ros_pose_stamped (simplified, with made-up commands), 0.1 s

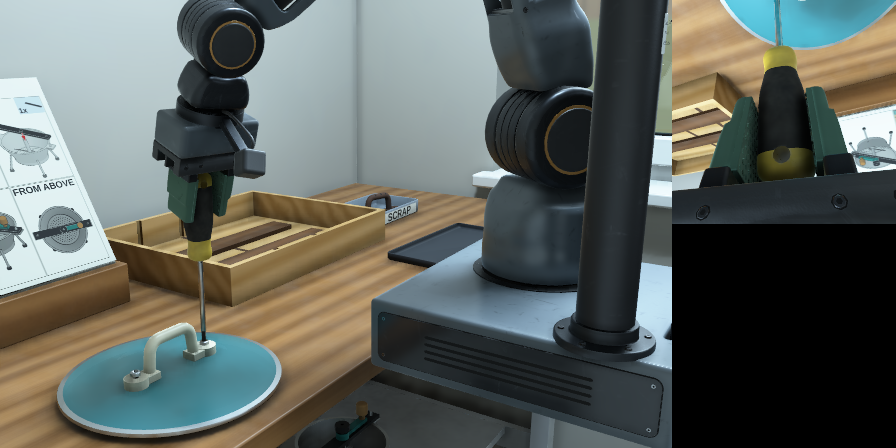R 355 275 199, 30 -5 -95, 17 99 1, 32. Base. Camera -207 797 368, 56 -79 -25, -81 -58 -1
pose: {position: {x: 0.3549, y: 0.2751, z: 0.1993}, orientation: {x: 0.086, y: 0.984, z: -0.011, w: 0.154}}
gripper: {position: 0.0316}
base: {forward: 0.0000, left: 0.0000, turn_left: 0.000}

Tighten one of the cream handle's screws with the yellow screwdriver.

pose: {position: {x: 0.3559, y: 0.2754, z: 0.1967}, orientation: {x: 0.312, y: 0.938, z: -0.039, w: 0.146}}
gripper: {position: 0.0218}
